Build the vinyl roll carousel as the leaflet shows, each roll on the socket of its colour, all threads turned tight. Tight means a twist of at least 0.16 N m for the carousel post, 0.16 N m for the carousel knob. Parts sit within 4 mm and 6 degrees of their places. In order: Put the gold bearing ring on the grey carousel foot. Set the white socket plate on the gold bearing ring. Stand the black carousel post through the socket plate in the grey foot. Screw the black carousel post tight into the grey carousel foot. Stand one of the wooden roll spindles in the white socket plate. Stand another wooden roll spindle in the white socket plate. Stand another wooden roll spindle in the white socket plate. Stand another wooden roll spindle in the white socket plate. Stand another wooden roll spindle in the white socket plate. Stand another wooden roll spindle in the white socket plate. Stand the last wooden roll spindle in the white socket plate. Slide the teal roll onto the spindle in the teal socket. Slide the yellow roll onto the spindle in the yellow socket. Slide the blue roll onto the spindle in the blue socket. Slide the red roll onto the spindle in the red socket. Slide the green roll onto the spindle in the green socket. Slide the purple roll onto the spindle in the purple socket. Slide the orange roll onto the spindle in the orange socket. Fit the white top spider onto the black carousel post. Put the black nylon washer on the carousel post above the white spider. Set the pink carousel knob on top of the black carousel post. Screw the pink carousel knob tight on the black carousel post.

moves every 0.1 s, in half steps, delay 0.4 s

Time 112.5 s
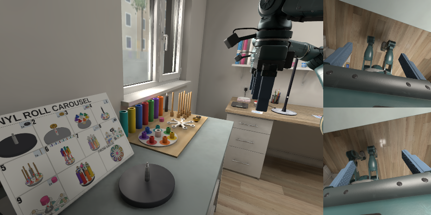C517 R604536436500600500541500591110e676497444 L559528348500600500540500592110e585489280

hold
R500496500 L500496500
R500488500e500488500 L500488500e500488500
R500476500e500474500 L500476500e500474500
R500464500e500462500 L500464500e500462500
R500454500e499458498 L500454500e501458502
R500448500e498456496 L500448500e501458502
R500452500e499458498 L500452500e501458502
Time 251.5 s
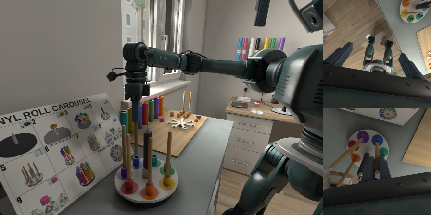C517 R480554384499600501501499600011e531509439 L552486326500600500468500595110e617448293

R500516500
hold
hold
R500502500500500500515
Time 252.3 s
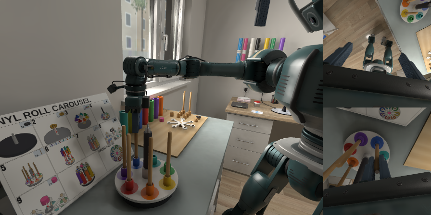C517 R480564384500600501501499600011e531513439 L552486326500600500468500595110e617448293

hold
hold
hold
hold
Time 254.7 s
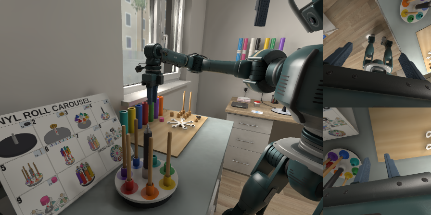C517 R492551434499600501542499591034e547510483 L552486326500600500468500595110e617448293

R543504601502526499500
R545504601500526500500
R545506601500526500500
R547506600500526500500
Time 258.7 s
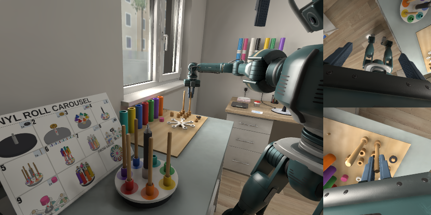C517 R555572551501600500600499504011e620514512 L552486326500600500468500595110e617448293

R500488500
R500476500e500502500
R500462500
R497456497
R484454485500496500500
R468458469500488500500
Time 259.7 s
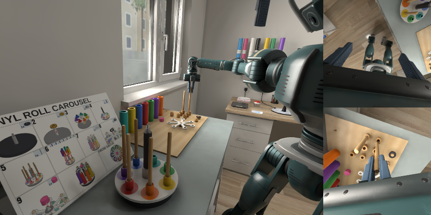C517 R553561549500600500600500506011e619513512 L552486326500600500468500595110e617448293

R436492412498474501500
R439494409498472501500
R441496408500472500500e453502500
R443498408500474500500e445504496
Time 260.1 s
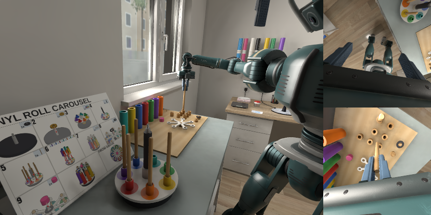C517 R540556534501600501597499524011e613512513 L552486326500600500468500595110e617448293

R447500406498474501500e445502494
R451500405498472501500e444500493
R452498403500472500500
R453498400500474500500
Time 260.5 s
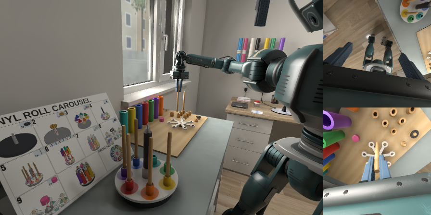C517 R526555512501600501589499545011e600512513 L552486326500600500468500595110e617448293

R455500399498474501500
R458500400498472501500
R462500401500472500500
R464500400500474500500
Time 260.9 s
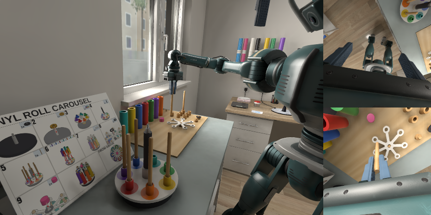C517 R517554494501600501580499560011e591512511 L552486326500600500468500595110e617448293

R465500398500474500500
R469500396500474500500
R471500396498472501500e435494455 Le500500500
R475498394498472501500
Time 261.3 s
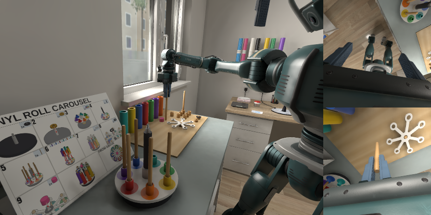C517 R508554473500600501566499575011e577511506 L552486326500600500468500595110e617448293

R476498394500474500500
R480500392500474500500
R485500395498472501500
R489498393498472501500
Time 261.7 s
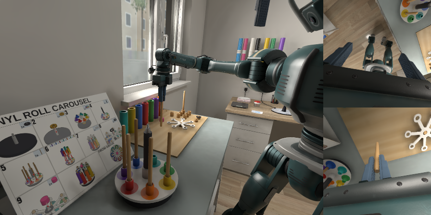C517 R501554450500600501549499587011e562511497 L552486326500600500468500595110e617448293

R493498392500474500500
R497500393500474500500
R504500392498472501500e461490429
R511500394498474501500e465494426
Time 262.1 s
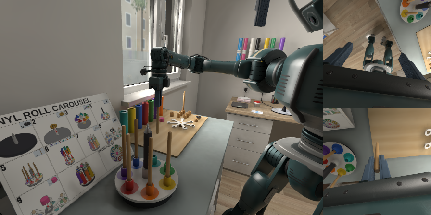C517 R497554424500600501528499596011e546511481 L552486326500600500468500595110e617448293

R519498393501474502500e472496427
R528500396500474500500 Le503498503
R534500407500474500500
R538498422498478501500
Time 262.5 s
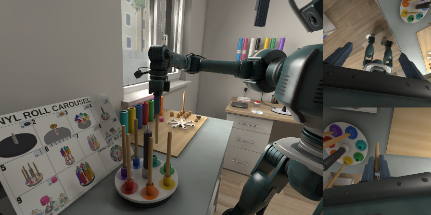C517 R498554401500600501509499600011e537510465 L552486326500600500468500595110e617448293

R532502446498484501500
R522500467500490500500
R513500483
hold
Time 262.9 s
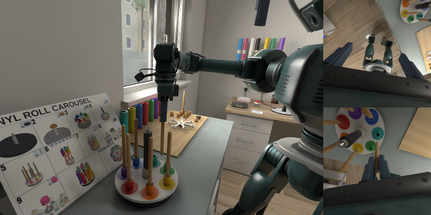C517 R504554383499600502492498600011e533508453 L552486326500600500468500595110e617447293

hold
hold
R499512503497500499500
R497526503
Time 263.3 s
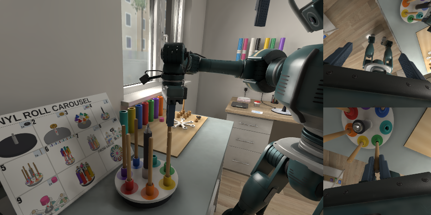C517 R508554376499600502486498599011e532509447 L552486326500600500468500595110e617448293

R497536503
R498538501
R500534500
R500526500
R500514500
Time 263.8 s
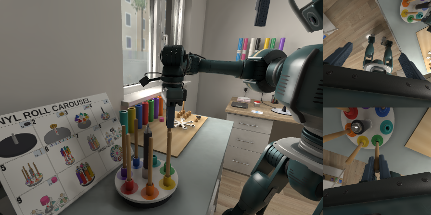C517 R508556377499600500486499599011e532510448 L552486326500600500468500595110e617448293

R500506500
hold
R500502500
R500502500500498500515
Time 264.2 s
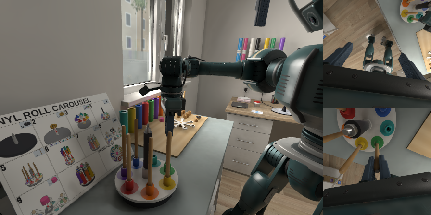C517 R508563377499600500486499599011e532513448 L552486326500600500468500595110e617448293

hold
hold
hold
hold
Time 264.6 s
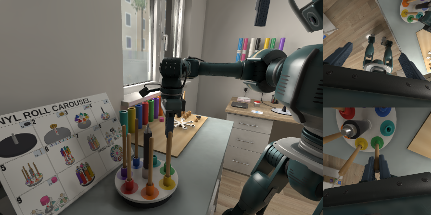C517 R508564377499600500486499599011e532514448 L552486326500600500468500595110e617448293

hold
hold
hold
hold
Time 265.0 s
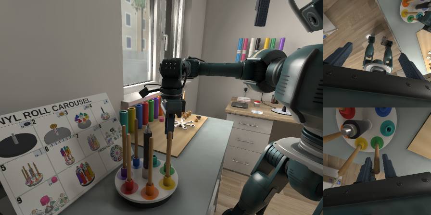C517 R508564377499600501485499599026e532514448 L552486326500600500468500595110e617448293

R500486500
R499468503
R498444505500502500500
R495424515500506500500
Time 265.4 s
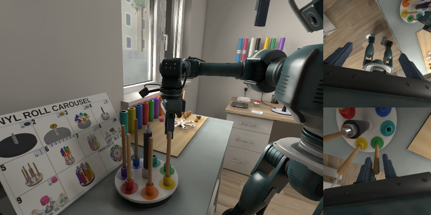C517 R508564377499600500485499599026e532514448 L552486326500600500468500595110e617448293

R488418538500510500500
R480426563500516500500
R477448585500522500500
R477472600500524500500
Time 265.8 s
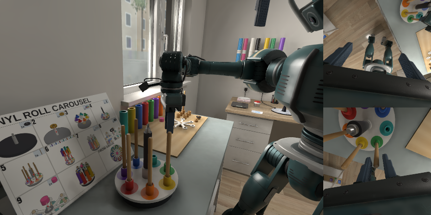C517 R508558377499600500486500599026e532511449 L552486326500600500468500595110e617448293

R482492609502526499500
R485504612502528499500
R491510610500528500500
R495512610500526500508
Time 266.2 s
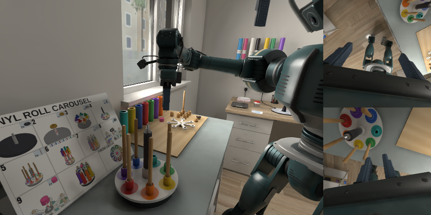C517 R504542390499600500497500600026e534505457 L552486326500600500468500595110e617448293

R498512611502526499500
R502512612502526499500
R505510609500526500500
R509510612500528500500
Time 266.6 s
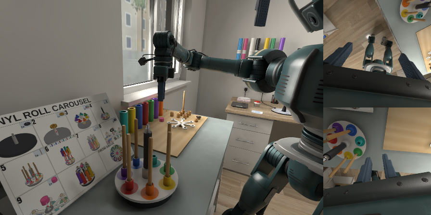C517 R501543416499600500520500598027e544507478 L552486326500600500468500595110e617448293

R510512611502528499500
R512512610502528499500
R516510609500526500500
R519510610500526500500
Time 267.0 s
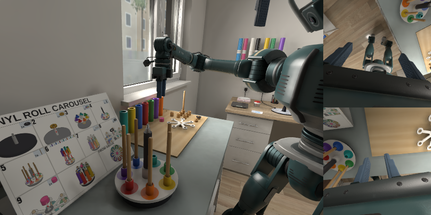C517 R501545440499600500539500592034e556509492 L552486326500600500468500595110e617448293

R520512610500526500500
R522512609502528499500
R526510608502528499500
R528510607500526500500
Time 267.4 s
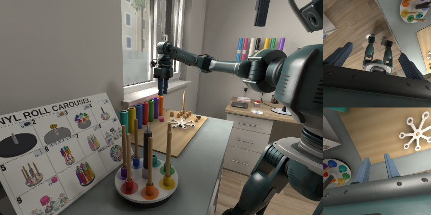C517 R504547461500600500555500584034e566511500 L552486326500600500468500595110e617448293

R530512606500526500500
R534512605500528500500
R536512604502528499500e545506513
R540510605502526499500e540506511
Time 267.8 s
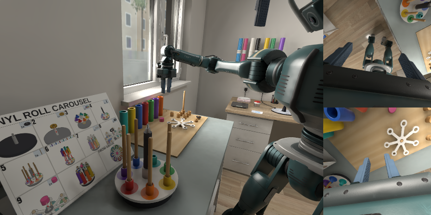C517 R509550484500600501570500571034e579511507 L552486326500600500468500595110e617448293

R541510602500526500500e538504510
R545510601500528500500e535500509
R549512599502528499500e532500507
R551512599502526499500e528502507
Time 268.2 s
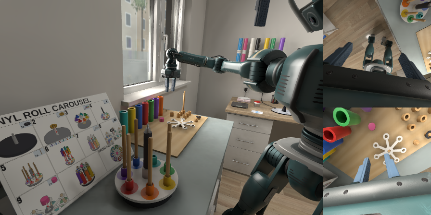C517 R517553510500600500585500553034e592512511 L552486326500600500468500595110e617448293

R554512597500526500500e525502504
R559510592500526500500e522502503
R560510583502524499500e522502501
R556508571502522499500
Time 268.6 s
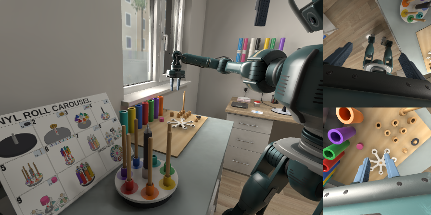C517 R526555532501600500594499535034e599512512 L552486326500600500468500595110e617448293

R544506552502518499500
R529504532500512500500
R514502516
hold
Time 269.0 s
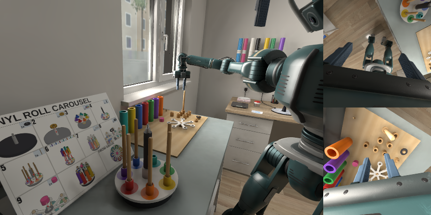C517 R539558551501600499599499517034e603512513 L552486326500600500468500595110e617448293

hold
hold
R500516500502500499500
R502534499503502501500
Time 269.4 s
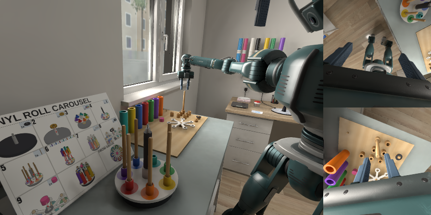C517 R544558557501600499600499510034e604512513 L552486326500600500468500595110e617448293

R502548499
R500552500500500500500
R497546499
R497534499
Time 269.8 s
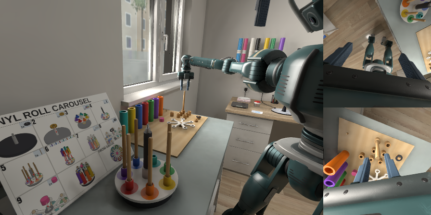C517 R544561557501600500600499510034e604512513 L552486326500600500468500595110e617448293

R500518500
hold
hold
R500498500500500500466
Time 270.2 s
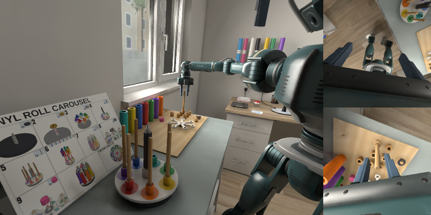C517 R544571557501600500600499509034e605513513 L552486326500600500468500595110e617448293

hold
hold
hold
hold
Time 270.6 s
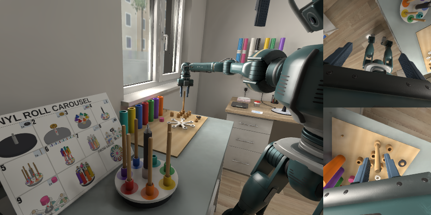C517 R544572557501600500600499509034e605513513 L552486326500600500468500595110e617448293

hold
hold
hold
R500488500e500504500
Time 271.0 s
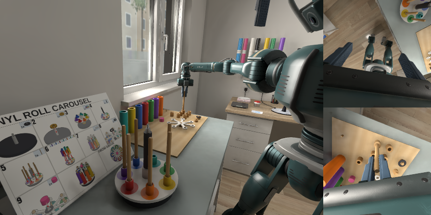C517 R544572557501600500600499509011e605513513 L552486326500600500468500595110e617448293

R500474500e502504499
R500462500
R499456496
R489456481500496500500
R476458464500490500500
R464466441500482500500
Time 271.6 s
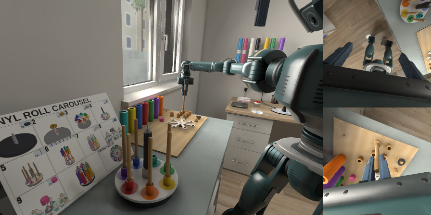C517 R544568557501600500600499509011e605514513 L552486326500600500468500595110e617448293

R454474421500478500500
R450482410500476500500e490504502
R451488405500474500500e484504502
R453494404500474500500e479502501
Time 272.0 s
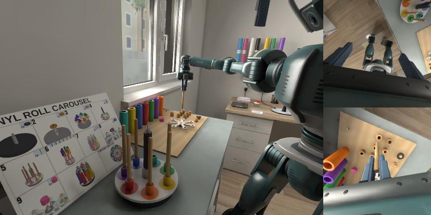C517 R541559551501600501599499514011e605512513 L552486326500600500468500595110e617448293

R454496402498474501500e474498499
R456496401497474499500e469498496
R458498400499474498500e464498496
R460500400500474500500e463500497
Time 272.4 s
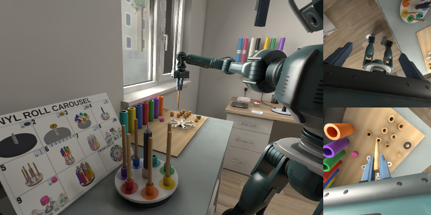C517 R531555532500600502595499533011e603513513 L552486326500600500468500595110e617448293

R462500401498476501500e459500492
R464498400498476501500
R466500400500474500500
R466500400500474500500
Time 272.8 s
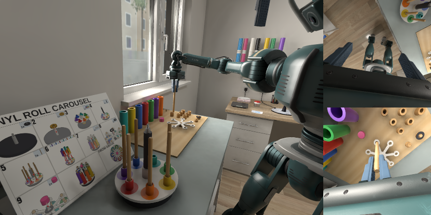C517 R522555511501600502586498550011e597512512 L552486326500600500468500595110e617448293

R467500397498474501500
R469498396498474501500
R471498396500474500500
R471500398499474498500
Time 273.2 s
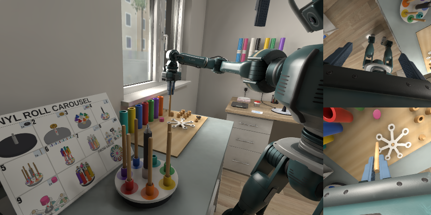C517 R513555487500600502574498567011e584512509 L552486326500600500468500595110e617448293

R471500398500474500500e435494462
R473500397500476500500e436490457 Le501496497
R477498396498476501500
R477500396498474501500
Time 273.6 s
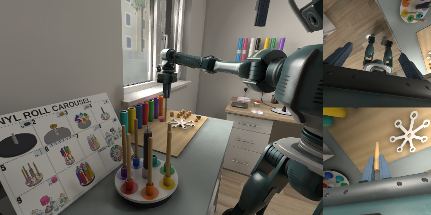C517 R508554467500600502561499579011e574512505 L552486326500600500468500595110e617448293

R479500395500474500500
R481500394500474500500
R483498395500474500500
R483498395500474500500e449494429
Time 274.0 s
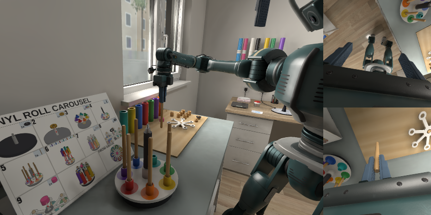C517 R502554445500600502546499589011e559510496 L552486326500600500468500595110e617447293

R486500397498476501500e451492424
R489500393498476501500e456490420
R492500395500474500500e462494418
R495498404500476500500
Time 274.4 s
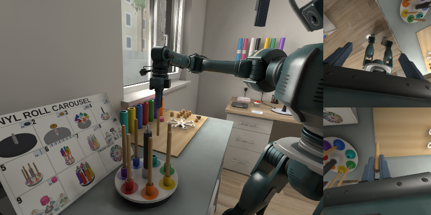C517 R498554422500600502527498596011e546510482 L552486326500600500468500595110e617447293

R497498416498480501500
R498500437498486501500
R500500458500490500500
R500500481
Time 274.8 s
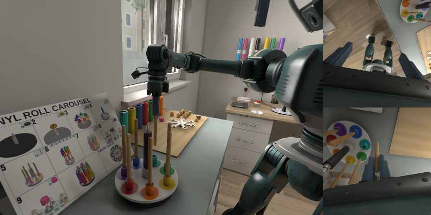C517 R496554399500600502509498600011e536509464 L552486326500600500468500595110e617448293

hold
hold
R501512502498500501500
R499526503496500501500
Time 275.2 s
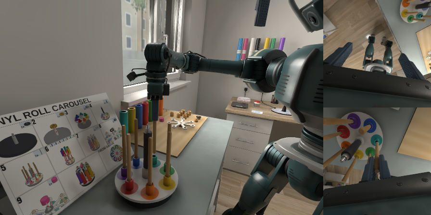C517 R496554387500600502499498600011e533508452 L552486326500600500468500595110e617447293

R499536503
R500538500
R500536500
R500528500
